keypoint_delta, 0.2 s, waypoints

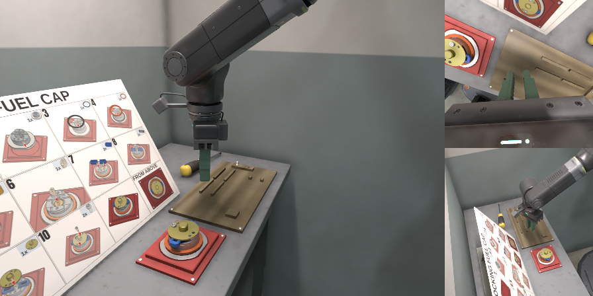R -31 263 542, 0 100 -1, -10 0 99, 15. Base. Camera 344, 1 35 94, 100 -2 0

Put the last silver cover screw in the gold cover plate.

R520500546501500497499499506 B500500500
